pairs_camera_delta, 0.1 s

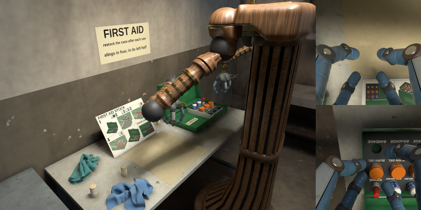R 588 -124 1955, 5 92 39, -100 6 -1, 52, tips 0 -19 179, 52 0 179, 0 52 179, -17 0 179. L 103 115 1499, 5 91 40, 3 40 -91, 52, tips 0 36 179, 36 0 179, 0 -36 179, -36 0 179. Base. Camera 1678, -5 -92 -40

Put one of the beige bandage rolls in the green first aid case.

R: position x=+0 y=+0 z=+0 rotation rx=+0.0 ry=+0.0 rz=-0.1 grip=+1 thumb thumb_x=+0 thumb_y=+0 thumb_z=+0 index index_x=+0 index_y=+0 index_z=+0 middle middle_x=+0 middle_y=+0 middle_z=+0 ring ring_x=+0 ring_y=+0 ring_z=+0 | L: position x=-31 y=+15 z=-35 rotation rx=-0.5 ry=+0.0 rz=+0.0 grip=+1 thumb thumb_x=+0 thumb_y=+0 thumb_z=+0 index index_x=-1 index_y=+0 index_z=+1 middle middle_x=+0 middle_y=+0 middle_z=+1 ring ring_x=+0 ring_y=+0 ring_z=+0 | base forward=+0 left=+0 turn_left=+0.0
